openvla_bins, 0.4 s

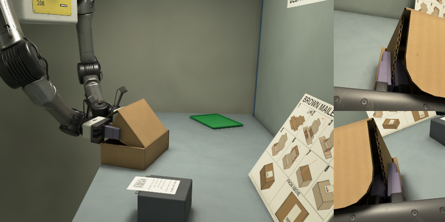R -159 71 1134, 92 17 -34, -37 24 -90, 2. L -91 28 1325, 96 13 -26, -28 16 -95, 2. Base. Camera 1253, 2 -98 -22

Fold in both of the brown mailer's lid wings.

128 128 128 128 128 128 0 128 128 128 128 128 128 50 128 128 128
